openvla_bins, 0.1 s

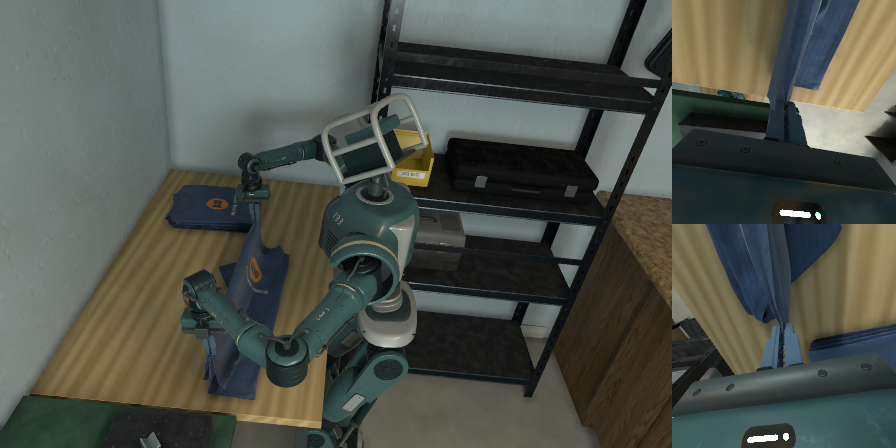R -280 -24 1907, 1 84 55, -100 -2 6, 4. L -317 318 1389, 1 84 55, 100 2 -5, 3. Base. Camera 2025, 9 -83 -55

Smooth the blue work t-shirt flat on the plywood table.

122 132 131 128 129 127 3 122 131 131 128 129 127 4 128 128 128
